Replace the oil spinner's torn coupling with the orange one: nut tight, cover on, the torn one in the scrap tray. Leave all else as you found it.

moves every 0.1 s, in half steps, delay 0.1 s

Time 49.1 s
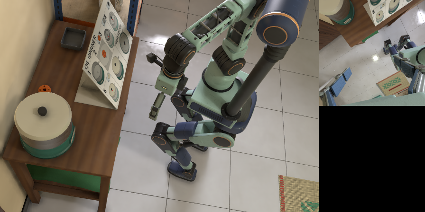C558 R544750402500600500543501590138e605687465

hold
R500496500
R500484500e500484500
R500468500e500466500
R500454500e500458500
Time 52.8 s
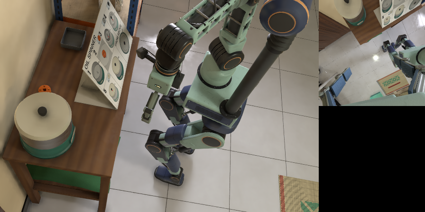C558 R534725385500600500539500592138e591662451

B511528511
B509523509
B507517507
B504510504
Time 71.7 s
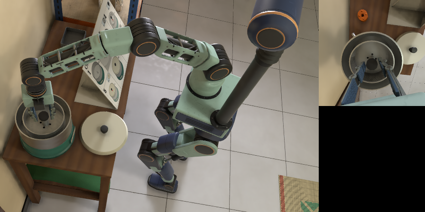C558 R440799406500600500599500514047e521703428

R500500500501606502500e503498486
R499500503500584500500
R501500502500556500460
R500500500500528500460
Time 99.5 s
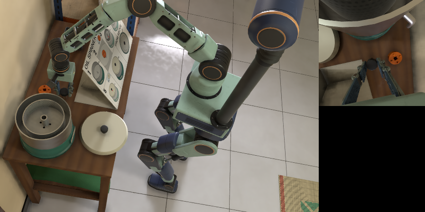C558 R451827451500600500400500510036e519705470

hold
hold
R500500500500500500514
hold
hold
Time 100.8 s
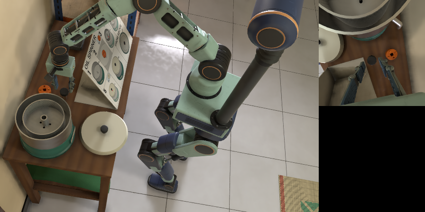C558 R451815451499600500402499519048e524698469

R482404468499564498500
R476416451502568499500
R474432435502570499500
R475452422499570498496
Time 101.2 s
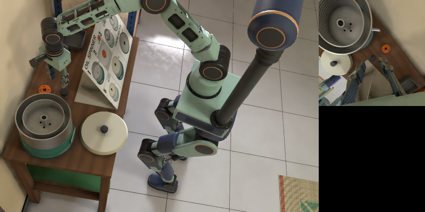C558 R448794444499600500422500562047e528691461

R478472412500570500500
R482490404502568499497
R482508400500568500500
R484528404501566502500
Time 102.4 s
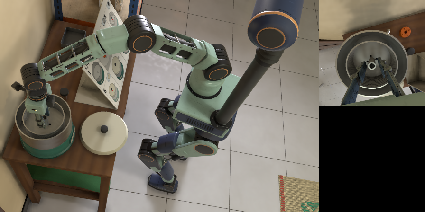C558 R440805406500600500513500599041e517706434

hold
R500500500
hold
hold
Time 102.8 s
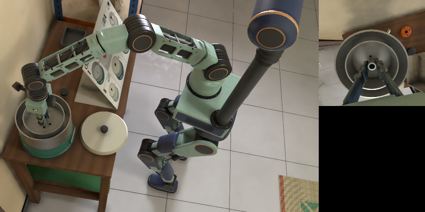C558 R440806406500600500513500599025e518705434

hold
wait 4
R499486498
R499468498
R500448500
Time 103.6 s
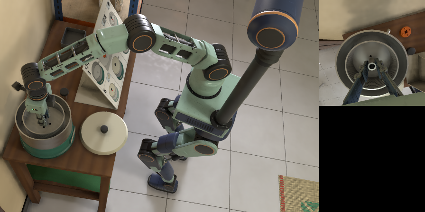C558 R440804405500600500513500599024e518705434

R499434503500502500500
R493418511502506499500
R488410526500510500500
R483424553500514500500
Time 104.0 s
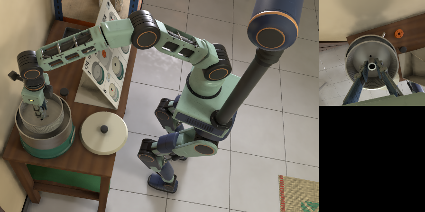C558 R439788407500600500516500599024e520701435

R477448583500514500500
R482474601500514500500
R490492606500516500500
R498506605500516500500
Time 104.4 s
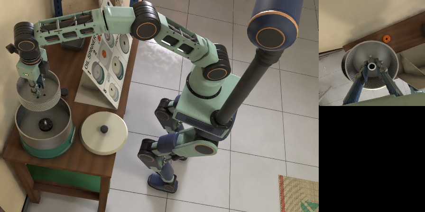C558 R435779426500600500526500596024e521699442

R505516605502516499500
R511526605502516499500
R515536599500516500500
R516546596501516502500
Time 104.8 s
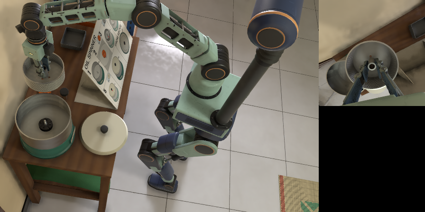C558 R437784449500600500538500592024e522696452

R517552592502518499500
R517558586502516499500e497512544
R515566580500516500500e494518543
R513572576500516500500e490524536
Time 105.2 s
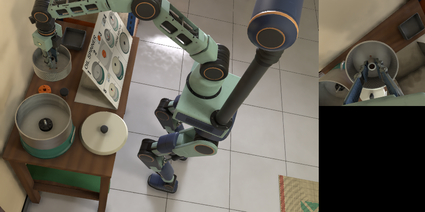C558 R440797468500600500550500587024e522697461

R511576571500514500500
R508584561500514500500
R506586551501512502500
R504580535503510501500
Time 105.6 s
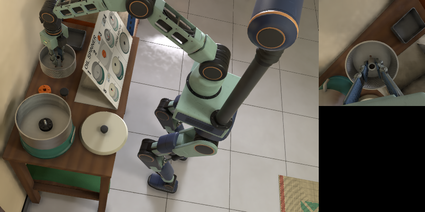C558 R442815483500600499559500581024e519704469

R502570518502508499500
R500550506500506500500
R501532502
R502520499
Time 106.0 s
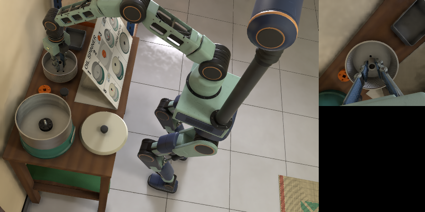C558 R442829487500600500564500577024e515713472

R500518500
R500510500
hold
hold
R500500500
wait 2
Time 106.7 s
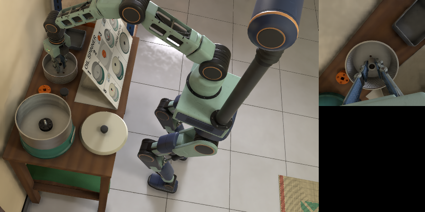C558 R442831487500600500564500577024e515715472

hold
R500498500
hold
hold
hold
R500500500500500500513
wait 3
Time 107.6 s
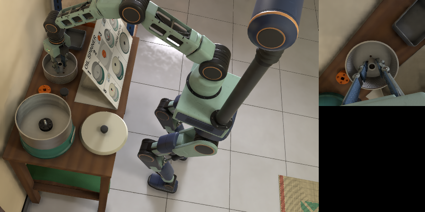C558 R442831487500600500564500577037e514715472

R500498500
R500488500
R500474500
R501454497500498500500
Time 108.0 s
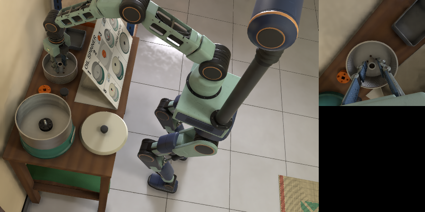C558 R442830487500600500564500577038e515714472

R499436492500494500503
R498424471500488500500
R496422450500482500505
R497426433499476498500
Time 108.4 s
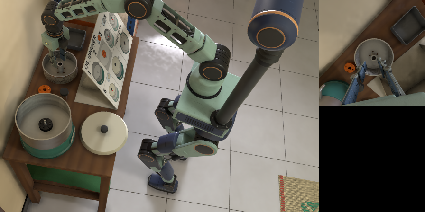C558 R442815483499600500558500581042e518706470

R496432425499474498503
R495438419500472500500
R498442413500470500503
R502448412499470498500
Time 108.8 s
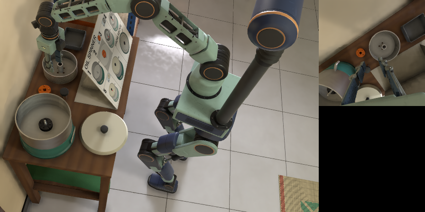C558 R441800466499600500540500592049e522698463

R501454410499470498503
R499462404500470500500
R500470402500470500503
R499480400500468500500
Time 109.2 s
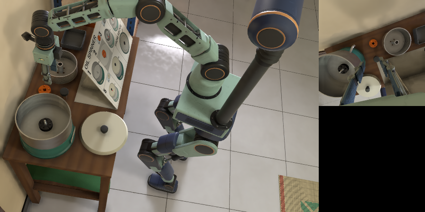C558 R441791445499600500518500598055e524694455

R499490400499470498503
R499504398499472498500
R497520401500472500500
R496538408500472500500
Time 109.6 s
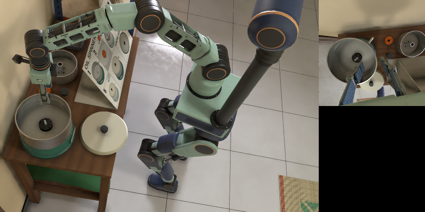C558 R441790423500600500495500600059e523695446

R494556419498474501504
R494572438498476501500
R496576461498482501500
R497568480498490501500
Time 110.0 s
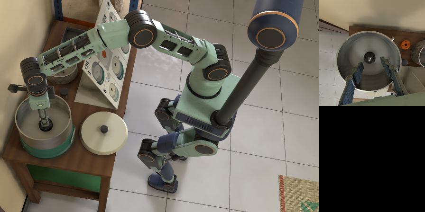C558 R440803407501600500476500597063e518704437

R499554496501496502500
R500538500
R502526499
R500514500498500501500
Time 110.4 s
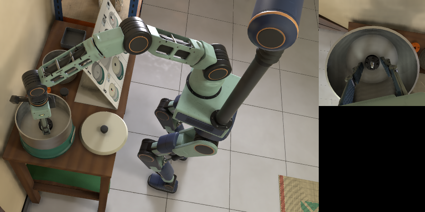C558 R440814405500600501473499596063e515710436

hold
hold
R500500500500500500477
hold
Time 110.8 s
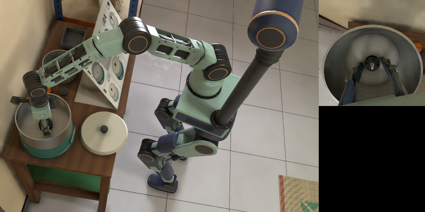C558 R440815405500600500473500596063e515710436

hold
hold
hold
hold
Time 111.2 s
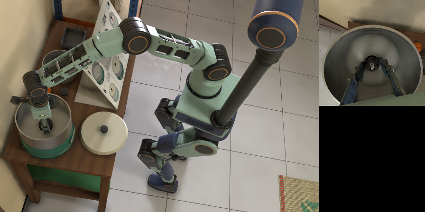C558 R440815405500600500473500596050e515710436

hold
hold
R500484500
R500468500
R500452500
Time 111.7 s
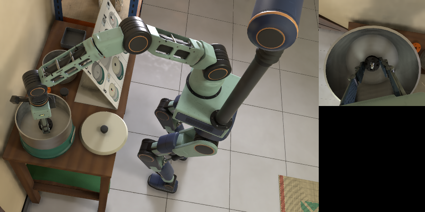C558 R440813405500600500473500596050e515710436

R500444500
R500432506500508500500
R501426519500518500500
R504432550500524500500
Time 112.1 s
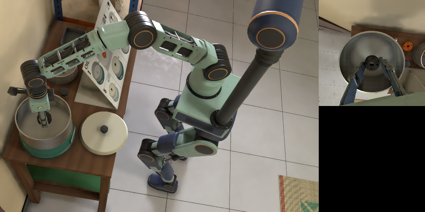C558 R440799406499600500477500597052e518704437

R506442579499530498500
R509462599499534498500
R512482607501536497500
R514496608502538499500
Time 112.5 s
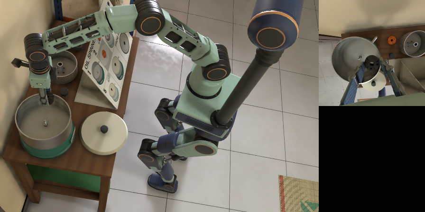C558 R442789424500600500500500600050e523695444

R513502610502540499500
R512508608500540500500
R514512608500540500500e510492545
R514514608502542499500e508496544
